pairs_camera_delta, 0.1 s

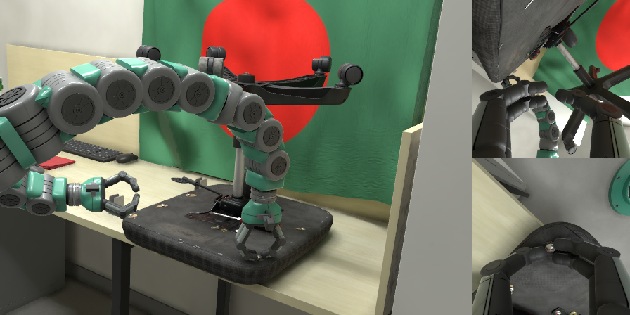R 51 239 1211, -7 97 25, -97 -1 -26, 7, tips 0 -15 130, 12 11 131, -12 8 131. L -253 95 1336, 97 1 23, -11 -86 50, 11, tips 0 15 130, 12 -13 131, -12 -14 131. Camera 591, 7 -97 -25

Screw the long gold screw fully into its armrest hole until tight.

R: position x=+2 y=+0 z=+0 rotation rx=-1.6 ry=+21.3 rz=+5.4 grip=-2 thumb thumb_x=+0 thumb_y=+2 thumb_z=-1 index index_x=+0 index_y=-2 index_z=-1 middle middle_x=+0 middle_y=+0 middle_z=-1 | L: position x=+0 y=+0 z=+0 grip=-1 thumb thumb_x=+0 thumb_y=+0 thumb_z=+0 index index_x=+0 index_y=+0 index_z=+0 middle middle_x=+0 middle_y=+0 middle_z=+0
